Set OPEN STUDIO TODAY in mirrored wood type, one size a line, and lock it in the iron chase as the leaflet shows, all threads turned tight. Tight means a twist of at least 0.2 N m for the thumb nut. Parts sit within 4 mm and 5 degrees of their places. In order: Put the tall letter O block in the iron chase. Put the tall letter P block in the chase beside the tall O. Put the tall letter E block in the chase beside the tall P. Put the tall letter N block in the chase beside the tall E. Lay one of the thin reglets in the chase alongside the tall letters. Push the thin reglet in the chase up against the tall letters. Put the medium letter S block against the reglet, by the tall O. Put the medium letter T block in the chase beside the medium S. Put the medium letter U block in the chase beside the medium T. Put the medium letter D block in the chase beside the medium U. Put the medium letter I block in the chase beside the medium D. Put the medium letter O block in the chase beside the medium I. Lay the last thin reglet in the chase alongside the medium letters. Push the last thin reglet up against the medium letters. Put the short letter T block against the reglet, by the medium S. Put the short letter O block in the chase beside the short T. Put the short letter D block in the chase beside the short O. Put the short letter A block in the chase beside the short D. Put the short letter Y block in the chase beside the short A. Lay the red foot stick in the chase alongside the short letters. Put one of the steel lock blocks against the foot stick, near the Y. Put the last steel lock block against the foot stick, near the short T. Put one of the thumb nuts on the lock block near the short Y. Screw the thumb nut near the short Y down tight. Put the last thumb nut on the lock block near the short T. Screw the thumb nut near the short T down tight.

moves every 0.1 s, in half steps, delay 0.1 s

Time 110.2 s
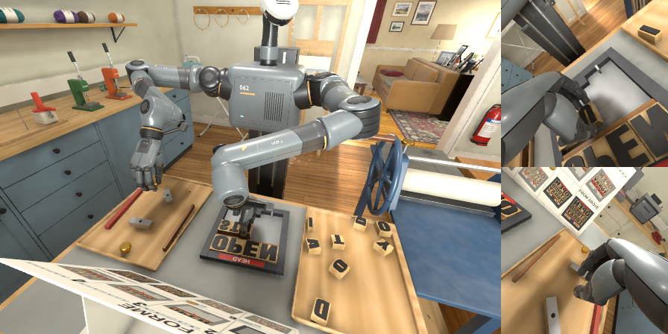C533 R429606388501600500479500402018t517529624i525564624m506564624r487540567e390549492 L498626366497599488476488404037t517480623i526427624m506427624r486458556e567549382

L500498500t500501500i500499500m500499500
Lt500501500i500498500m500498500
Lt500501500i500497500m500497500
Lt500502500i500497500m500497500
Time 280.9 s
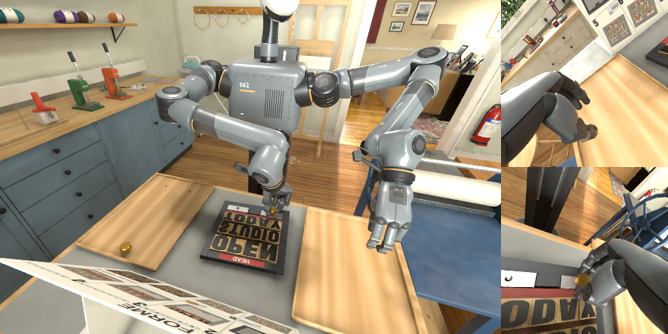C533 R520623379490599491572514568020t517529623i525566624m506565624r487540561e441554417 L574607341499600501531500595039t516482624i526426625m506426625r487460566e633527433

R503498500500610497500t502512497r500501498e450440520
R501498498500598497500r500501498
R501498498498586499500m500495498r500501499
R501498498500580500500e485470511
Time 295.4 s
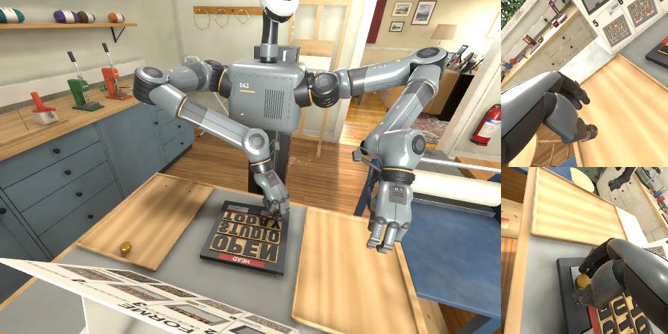C533 R520622379493599507567510426033t516521623i526571624m506571625r487542560e427543423 L574607341499600501531500595039t516482624i526426625m506425625r487460566e633527433

R500498500501430498500r500499505
R500500500501432498500
R500500500500434500500r500500502e509520492
R502498501500432500500e492568494
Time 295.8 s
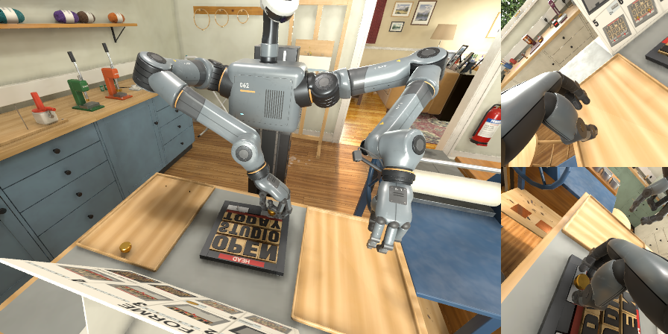C533 R520622379491600502595509470035t516520624i526573624m506572625r487540566e430533423 L574607341499600501531500595039t516482624i526426625m506426625r487460566e633527433

R499500502502428501500e492602494
R497500500502410501500e517606490
R496502502502390501500
R499500502500380500500
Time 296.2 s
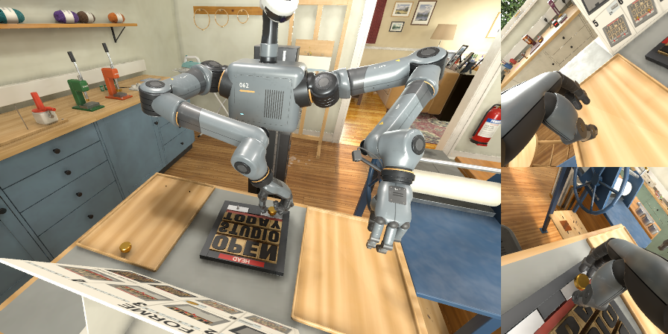C533 R520622379491600497595510529035t516520624i526573624m506572625r487540567e430552421 L574607341499600500531500595039t516482624i526426625m506426625r487460566e633527433

R500500500499380502500
R500502500500380503500e597500472
R497502500500388503500e591484478
R497500500500430503500
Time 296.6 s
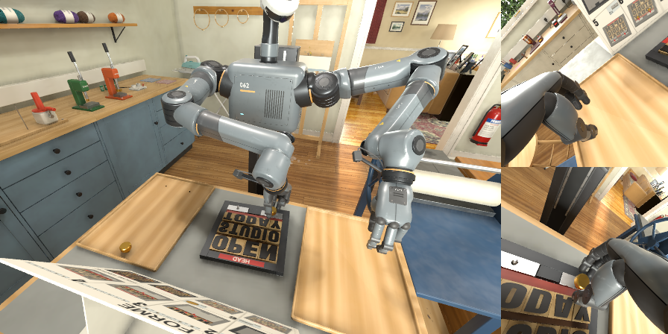C533 R520623379498600491537510592035t516520624i526573624m506572625r487540567e447557416 L574607341499600501531500595039t516482624i526426625m506426625r487460566e633527433

R498500499500474503500
hold
hold
hold
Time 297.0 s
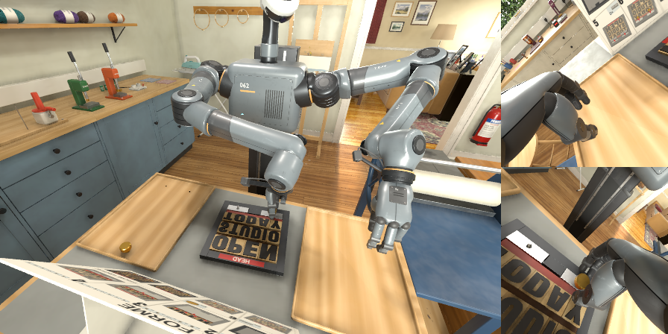C533 R520623379499600491517509598035t516520624i526573624m506572625r487540567e455556414 L574607341499600501531500595039t516482624i526426625m506425625r487460566e633527433

hold
Rt501506500i500496500m500495500
hold
Rt500506500i500496500m500495500
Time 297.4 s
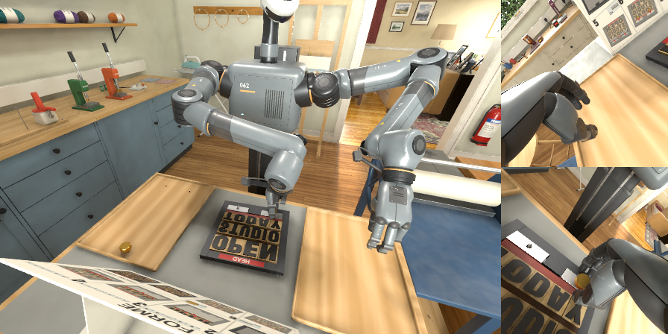C533 R520623379499600490518510598030t517523624i526571624m506570625r487540567e455556414 L574607341499600501531500595039t516482624i526426625m506426625r487460566e633527433

Rt500505500i500496500m500495500
Ri500496500
Rt500500499i500498500m500499500
Rt500504499m500498499r500500499
Rt501509497i500498499m500496498r500500497
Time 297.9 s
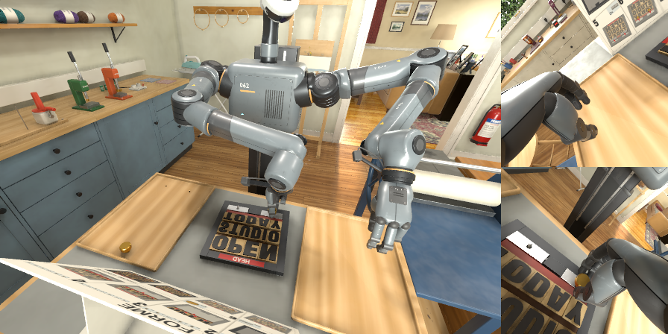C533 R520623379498600490518510598022t517527624i525566625m506566625r487540567e455556414 L574607341499600501531500595039t516482624i526426625m506426625r487460566e633527433

R500500500500526500500t501510498i500497499
R502500501497574500500t501510498i500496499m500495498r500500497e443500510
R500498503497606500500r500500497e414494519
R500498503498618499500r500500497e412488522
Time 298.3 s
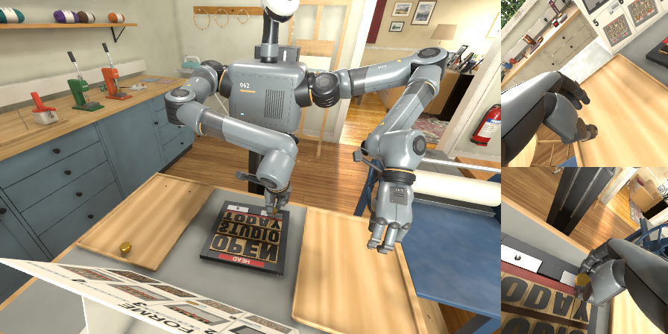C533 R520623379494599490550511586019t517529623i525566624m506564624r487541563e450556415 L574607341499600501531500595039t516482624i526426625m506426625r487460566e633527433

R502498501501620498500t501511497i500495499m500495499r500500497
R500498500500616497500t502513496m500495498r500500497e424462529
R502498501500606497500i500494498m500494498e445438524
R502498501498590499500r500501498
